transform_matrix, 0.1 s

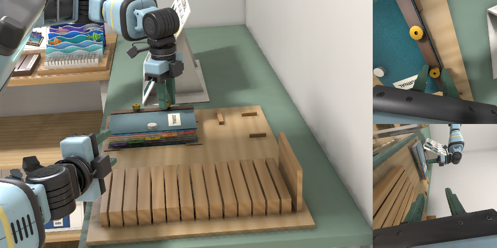R 335 -125 144, 36 93 -8, -8 12 99, 45. L 458 317 65, 1 0 -100, 58 82 0, 28. Base. Camera 446 -1199 628, 4 92 -38, 100 -6 -5
right matrix: -0.928 -0.079 0.363 0.335 0.353 0.119 0.928 -0.125 -0.117 0.990 -0.082 0.144; gripper: 0.045
left matrix: -0.816 0.578 0.007 0.458 0.578 0.816 -0.002 0.317 -0.007 0.002 -1.000 0.065; gripper: 0.028
base: 0.000 0.000 0.000

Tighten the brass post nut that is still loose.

right matrix: -0.928 -0.080 0.363 0.335 0.353 0.119 0.928 -0.125 -0.117 0.990 -0.082 0.144
left matrix: -0.991 0.137 0.008 0.458 0.137 0.991 -0.003 0.316 -0.008 -0.002 -1.000 0.065
